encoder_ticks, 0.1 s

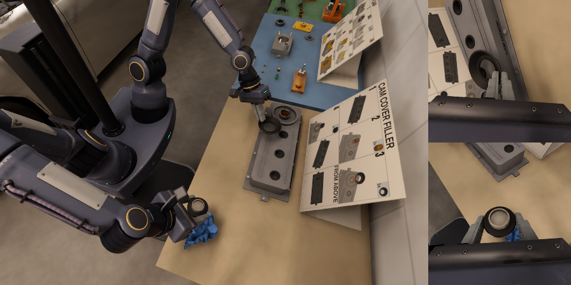R joints 24 7 4 118 32 44 78, 421 -231 147, 37 55 -75, 83 -55 1, 55. L joints -9 22 -9 111 1 20 57, 522 167 113, 47 -27 -84, -74 40 -54, 4. Torso joints 501. Base. Camera 524 -397 739, -17 53 -83, 95 31 0
2326,2124,2095,3391,2410,2546,2933,55,1948,2301,1949,3306,2060,2270,2697,4,501,0,0,2048

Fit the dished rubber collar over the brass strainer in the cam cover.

2326,2124,2095,3391,2410,2546,2933,46,1945,2311,1886,3253,2040,2286,2770,0,501,0,0,2048
